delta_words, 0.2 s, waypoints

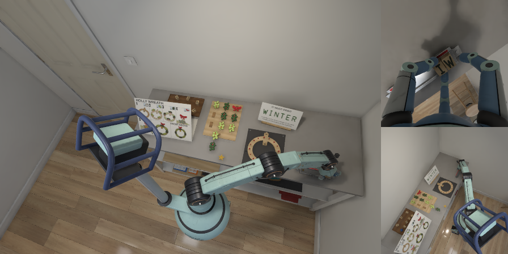R 585 1380 361, 30 95 -4, 19 -10 -98, 44, tips 0 -23 148, 36 21 147, -21 13 149. Base. Camera 2266, -15 87 47, 99 17 0

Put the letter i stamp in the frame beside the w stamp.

R right 2 down 3 tipaway 0 close 15t500508494i500500500m504494495 B500500500
